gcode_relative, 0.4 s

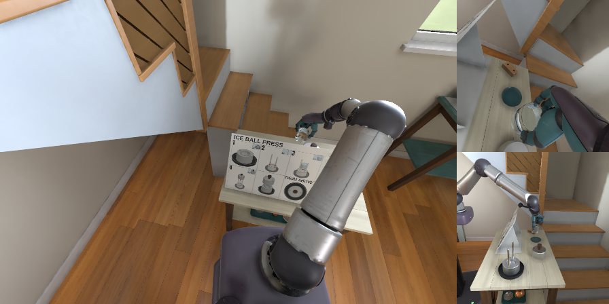R 632 -219 196, 0 0 -100, 65 76 0, 34, tips 15 12 124, 15 78 125, 6 45 63, -10 42 56, -22 42 51. Base. Camera 17 153 840, 60 1 -80, 2 -100 0

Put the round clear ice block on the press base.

G91 G1 X-59.2 Y-63.6 Z30.1 A0.0 B-0.1 C-10.2 S19.3
